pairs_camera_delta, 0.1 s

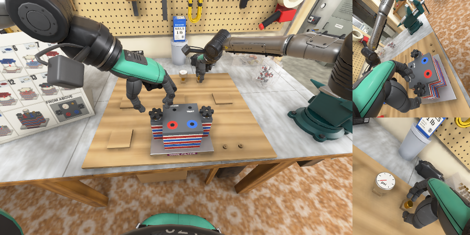R 115 -194 647, 1 63 77, -6 -77 63, 32, tips 15 23 124, 24 70 125, 7 70 125, -10 40 66, -21 39 60. L -55 -32 333, 1 59 81, -95 27 -19, 46, tips 15 -17 124, 24 -77 125, 6 -77 125, -10 -40 66, -21 -39 59. Base. Head 3 44. Camera 393, 0 -66 -75

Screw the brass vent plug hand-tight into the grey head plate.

R: position x=+0 y=+0 z=+0 grip=-1 thumb thumb_x=+0 thumb_y=+0 thumb_z=+0 index index_x=+0 index_y=+0 index_z=+0 middle middle_x=+0 middle_y=+0 middle_z=+0 ring ring_x=+0 ring_y=+0 ring_z=+0 little little_x=+1 little_y=+0 little_z=+0 | L: position x=-19 y=-25 z=+16 rotation rx=-0.5 ry=-5.3 rz=-6.0 grip=-1 thumb thumb_x=+0 thumb_y=+0 thumb_z=+0 index index_x=+0 index_y=-1 index_z=+0 middle middle_x=+0 middle_y=+0 middle_z=+0 little little_x=+0 little_y=+0 little_z=+0 | base forward=+0 left=+0 turn_left=+0.0 | head pan=+0.0 tilt=-0.1
